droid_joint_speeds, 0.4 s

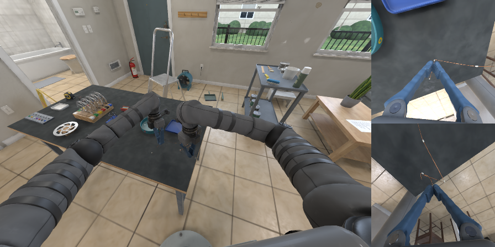R joints 67 29 -71 112 124 -132 92, 445 -86 114, -3 -1 -100, 57 -82 0, 0. L joints 67 10 -65 58 117 -128 35, 592 62 55, -23 -6 -97, -78 -58 22, 0. Camera 102 -12 633, 73 -11 -67, -15 -99 0

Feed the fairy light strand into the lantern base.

[-0.04, 0.03, -0.02, 0.00, 0.01, -0.04, -0.16, 1.00, 0.01, 0.09, 0.01, 0.26, -0.08, -0.02, -0.06, 1.00]
